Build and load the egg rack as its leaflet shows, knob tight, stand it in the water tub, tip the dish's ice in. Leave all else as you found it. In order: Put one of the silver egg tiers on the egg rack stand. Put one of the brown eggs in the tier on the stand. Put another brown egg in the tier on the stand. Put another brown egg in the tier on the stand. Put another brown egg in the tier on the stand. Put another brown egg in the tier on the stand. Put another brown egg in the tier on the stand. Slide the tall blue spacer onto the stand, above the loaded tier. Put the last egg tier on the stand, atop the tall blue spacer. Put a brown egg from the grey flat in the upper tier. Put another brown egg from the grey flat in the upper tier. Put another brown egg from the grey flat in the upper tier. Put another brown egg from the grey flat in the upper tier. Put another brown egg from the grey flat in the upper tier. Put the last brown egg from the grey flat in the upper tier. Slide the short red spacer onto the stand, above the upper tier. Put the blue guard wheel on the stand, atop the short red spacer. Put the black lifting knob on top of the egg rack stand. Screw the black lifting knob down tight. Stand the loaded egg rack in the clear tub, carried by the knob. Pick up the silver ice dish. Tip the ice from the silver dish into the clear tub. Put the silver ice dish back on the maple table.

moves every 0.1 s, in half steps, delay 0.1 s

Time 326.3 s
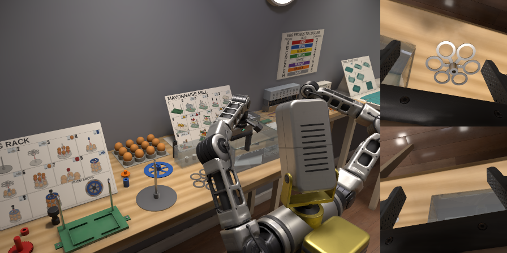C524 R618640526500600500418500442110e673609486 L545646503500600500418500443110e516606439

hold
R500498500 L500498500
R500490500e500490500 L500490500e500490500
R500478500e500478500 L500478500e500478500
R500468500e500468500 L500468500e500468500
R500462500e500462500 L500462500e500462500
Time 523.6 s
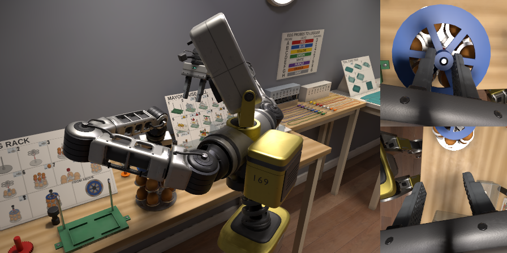C524 R500590507478594474422500563051e556577563 L465645486489595529594500535023e431584410

L500520500
L500516500
hold
L500504500500500500517
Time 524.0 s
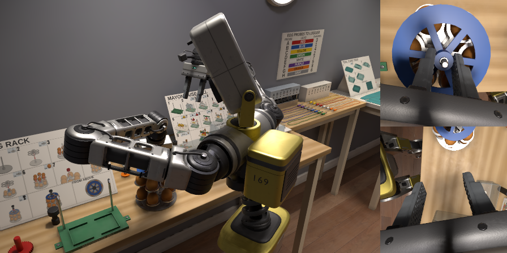C524 R500590507478594474422500563051e556577563 L465649486489595529594500535023e431586411

hold
L500502500
hold
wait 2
L503466490
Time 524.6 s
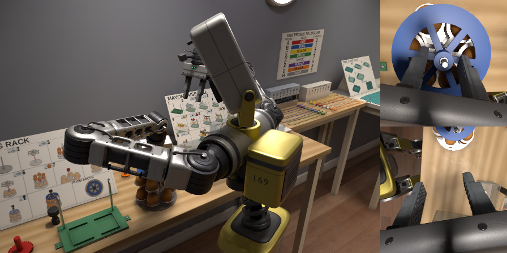C524 R500590507478594474422500563051e556577563 L465649486490595529594500535040e431586411

L506436479
L509434467
L506450459498502498500
L485474467496502498500
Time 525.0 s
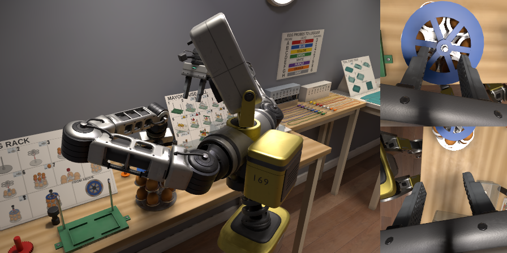C524 R500590507478594474422500563051e556577563 L466637481490595529594500535040e432581403

L458496480494504499500
L426512487492506499500e498518458
L404522489492508499521e498526458
L397526492492508499500e497530470
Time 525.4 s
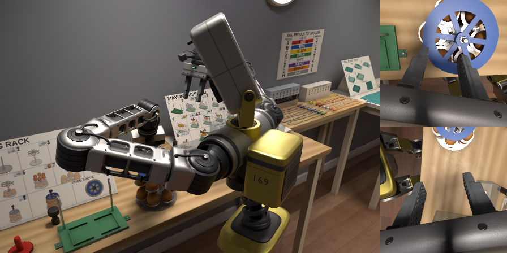C524 R500590507478594474422500563051e556577563 L455637476492596525595500531040e432584394

L395528490490508499500e498524482
L394528488490510499500
L396528486490510499500
L400530480490508499500
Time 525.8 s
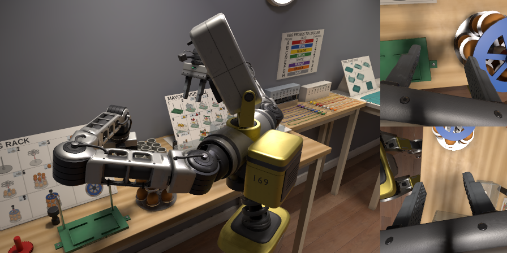C524 R500590507478594474422500563051e556578563 L432643474495598519597500524061e431590391

L401532472490508499500
L402534464490510499500
L405536457490510499500
L407538453490508499500
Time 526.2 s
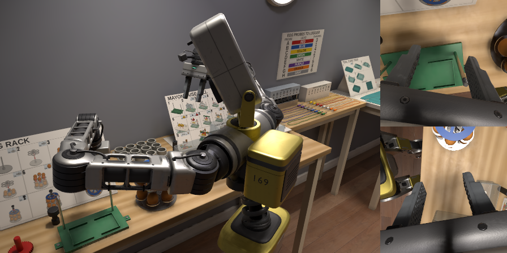C524 R500590507478594474422500563051e556578563 L410650467498599511598500517061e430594391

L409540451490508499500e497514508
L410540449490510499500e496510517
L413538450492510501500
L426532459492508501500
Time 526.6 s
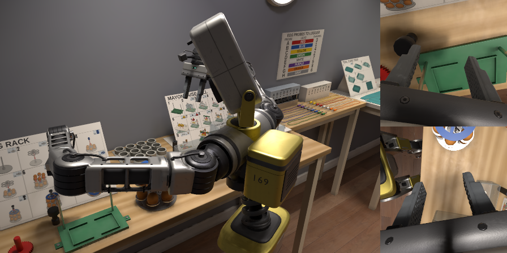C524 R500590507478594474422500563051e556578563 L390659456500600504599499511061e429597394

L445524469494506501500
L470512485
hold
hold
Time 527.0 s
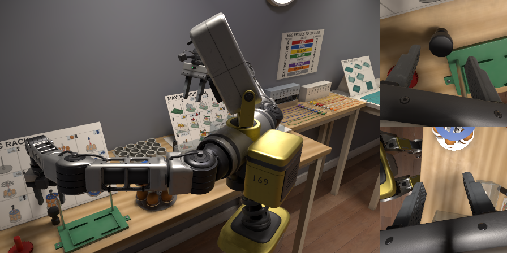C524 R500590507478594474422500563051e556577563 L380663450500600500600499507061e429599398

L500500502
L498504500
L498524500
L498544502
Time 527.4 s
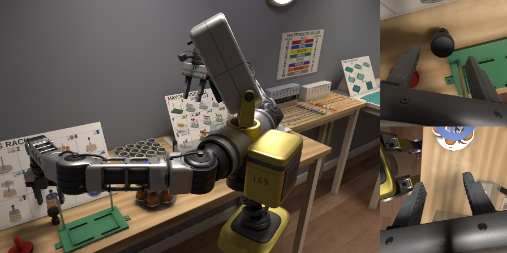C524 R500590507478594474422500563051e556577563 L380664450500600500600500507061e429600398

L498548504
L498542502
L498534500
L500524500
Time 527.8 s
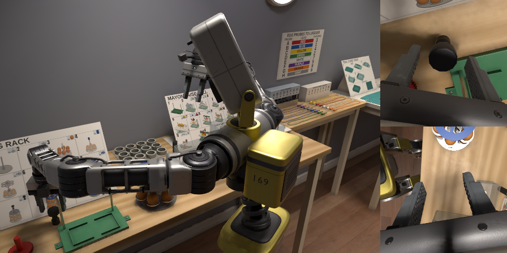C524 R500590507478594474422500563051e556577563 L379674450500600500600500507061e429605400

L500512500
hold
hold
L500500500500500500460
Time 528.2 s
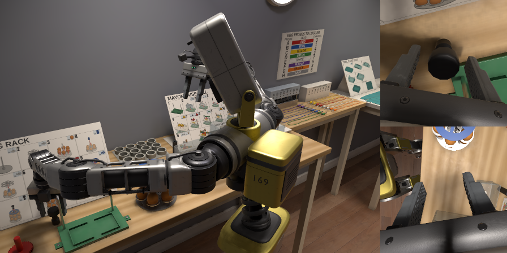C524 R500590507478594474422500563051e556577563 L379676450500600500600500507061e429605400

L500500500500500500460
L500500500500500500460
L500500500500500500490
L500500500500500500490
L500500500500500500490
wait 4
L502466502
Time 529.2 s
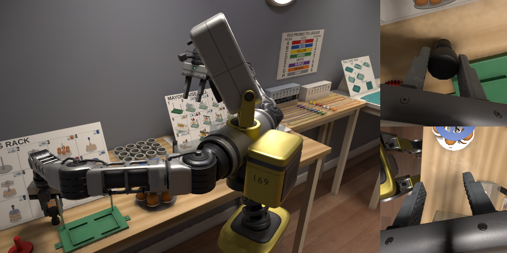C524 R500590507478594474422500563051e556577563 L379676450500600500600500507036e429605400

L509432505500496500500
L525424514500488500500
L545436524498480498500
L560444536498472498500
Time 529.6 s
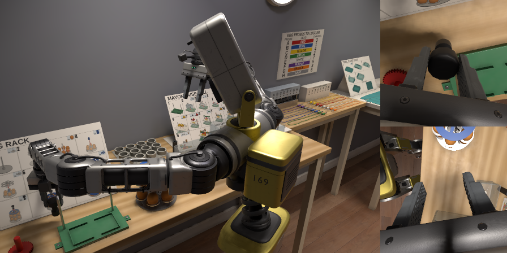C524 R500590507478594474422500563051e556578563 L383663453500600500599500513036e429599397

L573446545500466500500
L581448544500464500500e504468498
L585450542500464498500e504464504
L588456539500462498500
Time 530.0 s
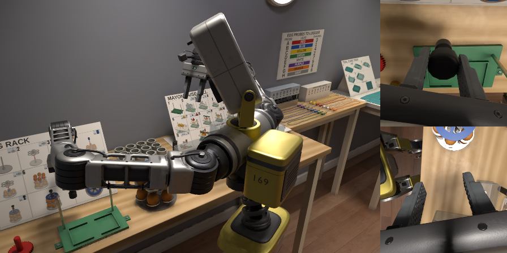C524 R500590507478594474422500563051e556577563 L399652462499600500593501538036e430592397

L592460535500462500500
L594462531502464500500
L597466527502464498500
L599470524500462498500
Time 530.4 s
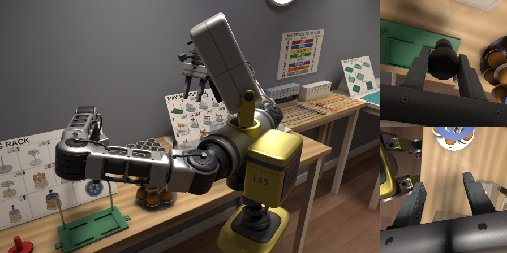C524 R500590507478594474422500563051e556577563 L420643469499600501579500562036e431587398

L599470522500462498500
L599470522500464500500
L601470522500464500500
L601470522500462498500e512460541
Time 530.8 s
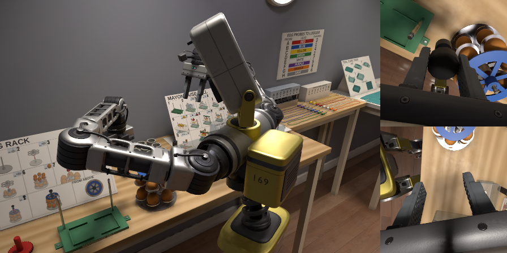C524 R500590507478594474422500563051e556577563 L441636474499600500559500581036e432581404

L597472523500464498500
L580476518500470498500
L562482514500476498500
L533490509500486500500
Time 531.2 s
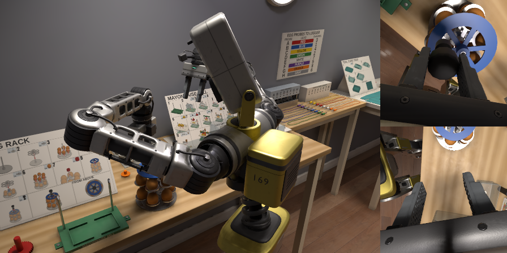C524 R500590507478594474422500563051e556577563 L461631478500600500537500593036e435573412

L510496503
hold
hold
hold
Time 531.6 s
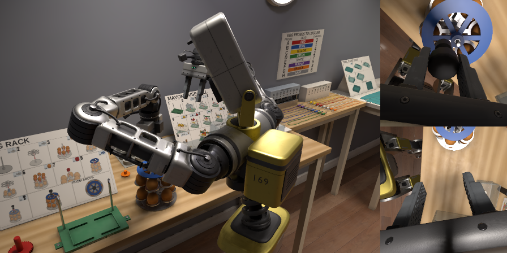C524 R500590507478594474422500563051e556577563 L463630479500600500534500594036e435573413

hold
L504502520
L508506537
R500500502 L507510533
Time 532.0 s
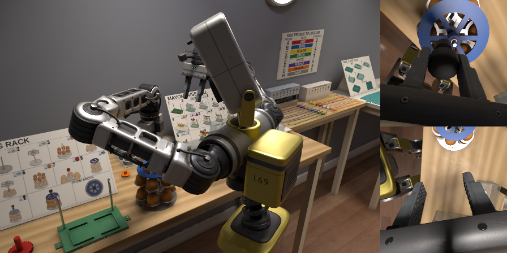C524 R500590507478594474422500563051e556577563 L464630483500600500534500594036e436573417

L504512518
L500514504
L500514500
hold
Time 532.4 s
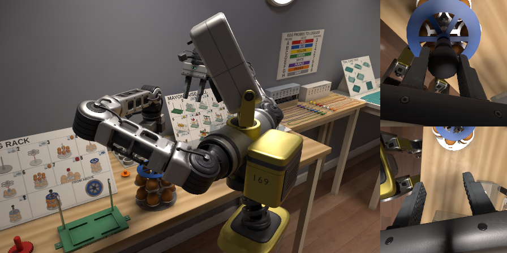C524 R500590507478594474422500563051e556577563 L465633485500600500534500594036e436574420

hold
hold
L500508500
L500516500500508500500
L500512500500542500500
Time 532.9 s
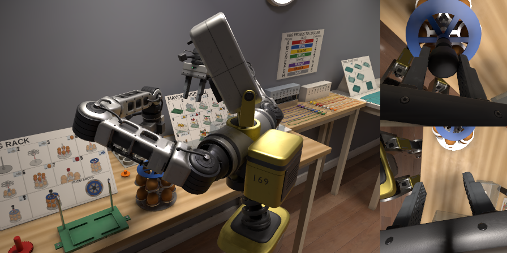C524 R500590507478594474422500563051e556577563 L465634485500600500534500594036e435574420

L500512500500580500500
L500512500500598500500
L498512500500602498500e494520503
L498512500498602498500
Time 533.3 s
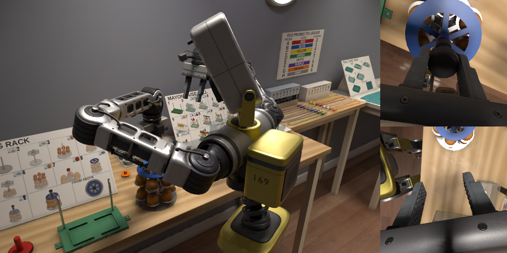C524 R500590507478594474422500563051e556577563 L465634485499600501580500559036e434578420

L498512500498602500500
L498512498500604500500
L498512498500604500500
L498512498498602500500
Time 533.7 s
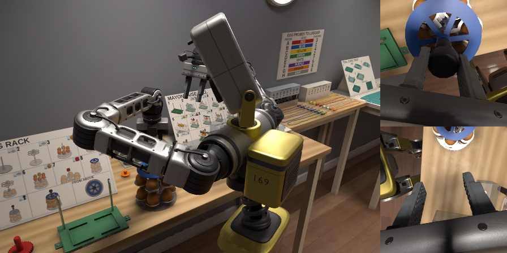C524 R500590507478594474422500563051e556577563 L465634485500600501599500487036e433582421

L496512500498602500500e496516504
L496512500500602500500
L496512500500602500500
L496512500500602502500
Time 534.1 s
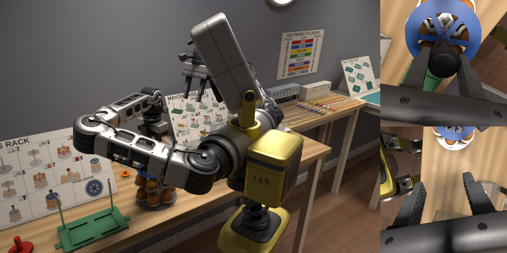C524 R500590507478594474422500563051e556577563 L465634485500600501562500422036e432585421

L496512500500602502500
L496512500500602500500
L496510500500602500500e498514502
L496510500500602502500e498512502
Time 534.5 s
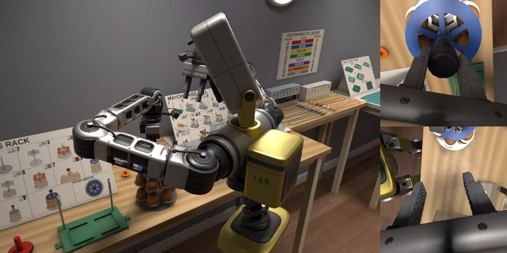C524 R500590507478594474422500563051e556578563 L465634485500600500491500400036e432589422

L496510502500602502500e498514504
L496510502500604500500e498516504
L496510502500604500500e498518504
L496510502500602500500e498514502
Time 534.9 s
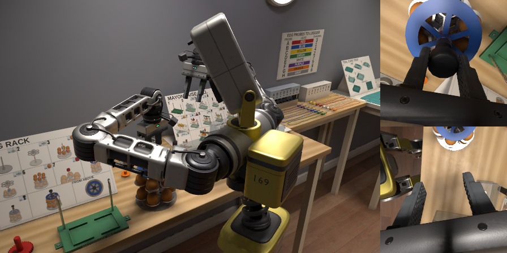C524 R500590507478594474422500563051e556578563 L465634485500600500424500435036e431591422

L496510502500602500500
L496510502500602500500
L496510502500594500511
L498510502500560502500
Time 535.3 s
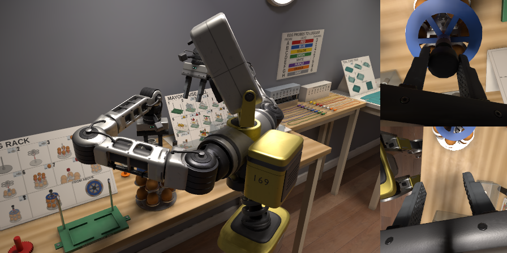C524 R500590507478594474422500563051e556577563 L465634485500600500400500504037e431594423

hold
L500500500500504500500
hold
hold
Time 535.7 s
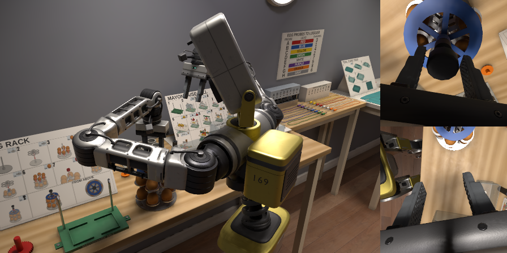C524 R500590507478594474422500563051e556577563 L465636485500600500403500522047e431595423

hold
L500500500500454500500
L500500500500410500500
L500500500500394500500
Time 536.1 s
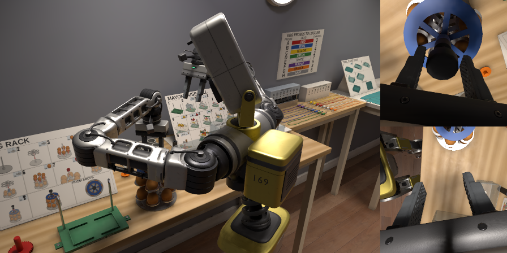C524 R500590507478594474422500563051e556577563 L465636485500600500400500499047e431594423

L500500500500392500500e502482496
L500500500500392500500
L500500500500394500500
L500500500500394500500
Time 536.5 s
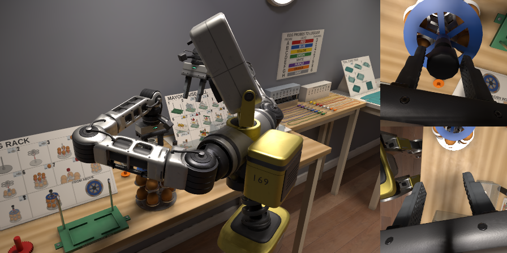C524 R500590507478594474422500563051e556577563 L465636485500600500432500427047e431591422

L500500500500392500500
L500500500500392500500e504480498
L500500500500392500500
L500500500502392500500
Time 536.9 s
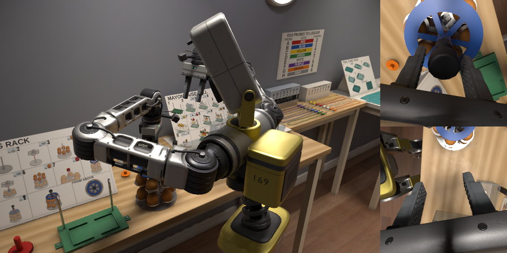C524 R500590507478594474422500563051e556577563 L465636485500600500506500400047e432587422

L500500500502394500500
L500500500500394500500
L500500500500392500500
L500500500500392500500e506478497
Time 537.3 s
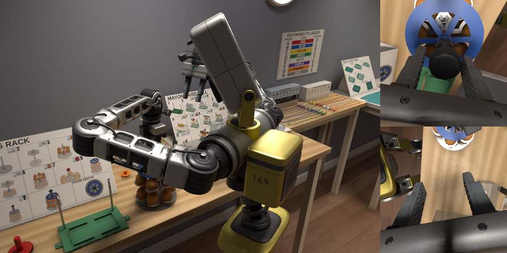C524 R500590507478594474422500563051e556577563 L465636485500600500576500435047e432585421

L500500500500392500500
L500500500500394500500
L500500500500394500500
L500500500500392500500
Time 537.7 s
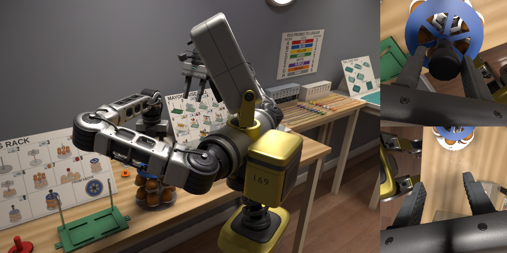C524 R500590507478594474422500563051e556577563 L465636485500600500599500511047e433581420

L500500500500392500500e508476497
L500500500500392500500
L500500500500394500500
L500500500500394500500
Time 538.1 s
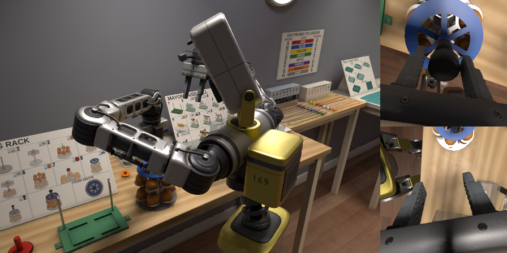C524 R500590507478594474422500563051e556577563 L465636485500600500560500580047e435576420

L500500500500392500500
L500500500500392500500
L502500500500394500500e512472499
L500498500500394500500
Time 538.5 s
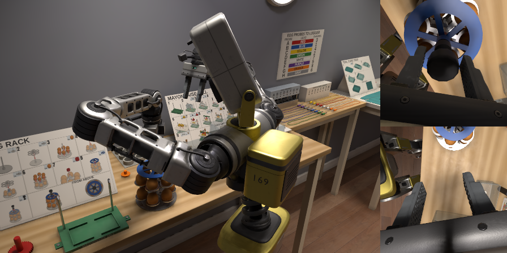C524 R500590507478594474422500563051e556577563 L465636485500600500484500599047e437571419

L500500500500400500500
L500500500500438500500
L500500500500478500500
hold
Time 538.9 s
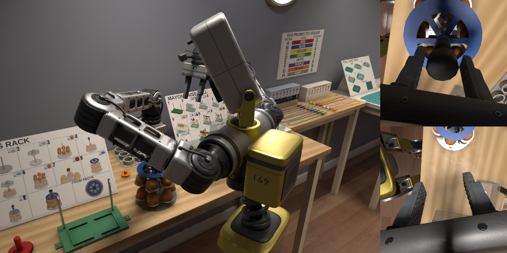C524 R500590507478594474422500563051e556577563 L465636485500600500432500574047e438568419

hold
L500500500500500500460
L500500500500500500460
L498500502500500500463
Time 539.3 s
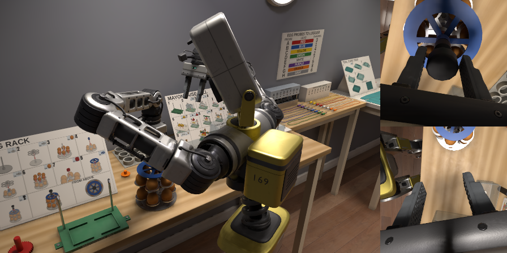C524 R500590507478594474422500563051e556577563 L465636485500600500432500573036e438568419

L498500502
L498500502500508500500
L498500502500546500500
L498500502500586500500
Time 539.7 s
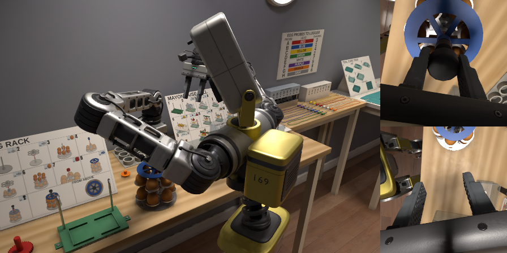C524 R500590507478594474422500563051e556577563 L465636485500600500437500578036e438569419

L498500502500604500500
L498500502500606500500
L498500500500608500500
L498500500500608500500e494516503
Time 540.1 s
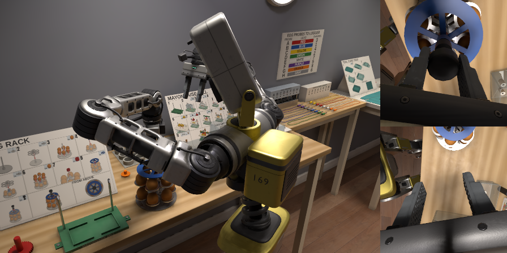C524 R500590507478594474422500563051e556577563 L465636485500600500508500600036e435575420

L498500500500608500500
L498500500500608500500
L498500500500606500500
L498500500500606502500
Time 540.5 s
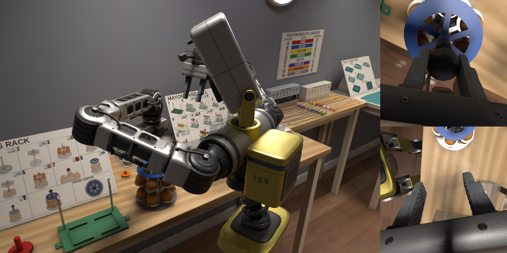C524 R500590507478594474422500563051e556577563 L465636485500600500578500562036e434579420

L498498500500606502500
L498498500500606500500
L498498500500606500500e498510502
L498498500500608502500
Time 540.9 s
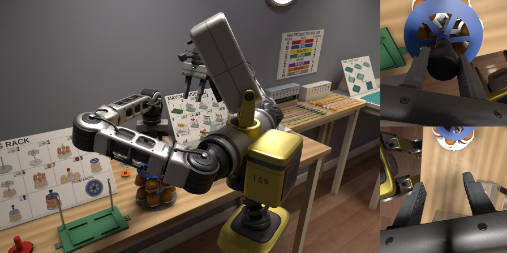C524 R500590507478594474422500563051e556577563 L465636485500600500599500487036e433583421

L498498500500608502500
L498498500500606500500
L498498500500606500500
L498498500500606500500
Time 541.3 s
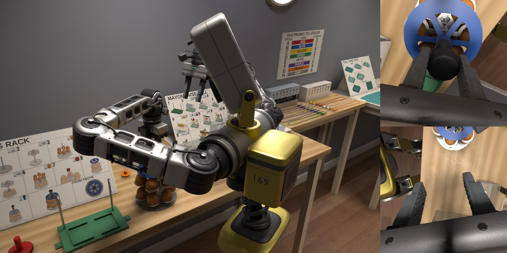C524 R500590507478594474422500563051e556577563 L465636485500600500560500420036e432587421

L498498500500608500500e498510502
L498498502500608500500
L498498502500606500500
L498498502500606500500
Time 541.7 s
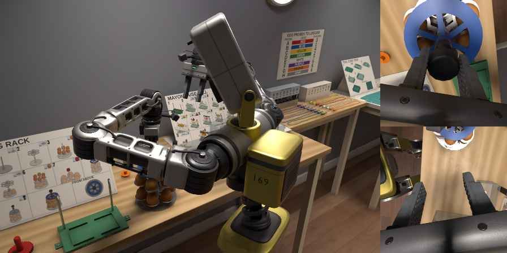C524 R500590507478594474422500563051e556577563 L465636485500600500483500401036e431590422

L500498502500606500500
L500498502500608500500e500504504
L500498502500608500500
L500498502500606500500
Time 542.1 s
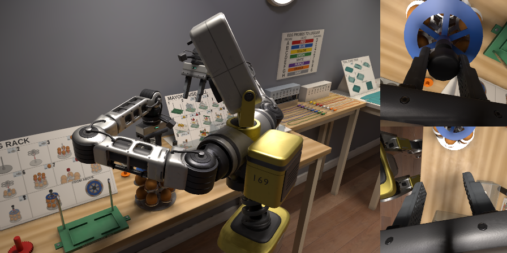C524 R500590507478594474422500563051e556577563 L465636485500600500417500444036e431592422

L500498502500606500500
L500498502500600500511
L502498502502564500500
hold
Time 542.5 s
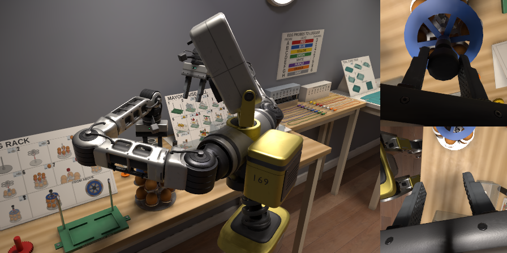C524 R500590507478594474422500563051e556577563 L465636485500600500401500515047e431595423

hold
L500500500
hold
hold
L500500500500456500500
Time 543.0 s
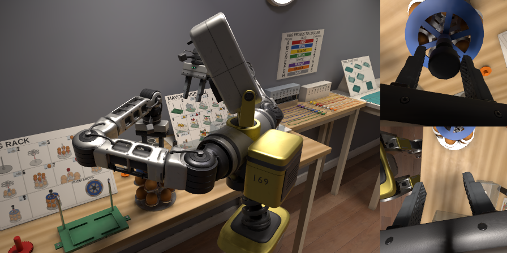C524 R500590507478594474422500563051e556577563 L465636485500600501402500518047e431595423

L500500500500412500500
L500500500500394500500e502482496
L500500500500394500500
L500500500500394500500
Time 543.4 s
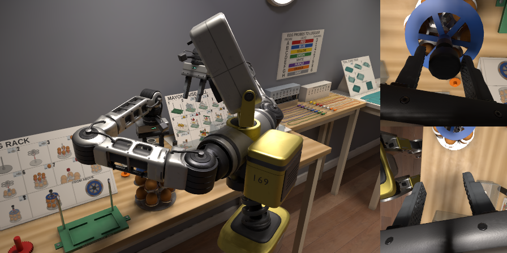C524 R500590507478594474422500563051e556578563 L465636485500600500414500449047e431592423

L500500500500392500500
L500500500500392498500
L500500500500394500500e502484496
L500500500500394500500
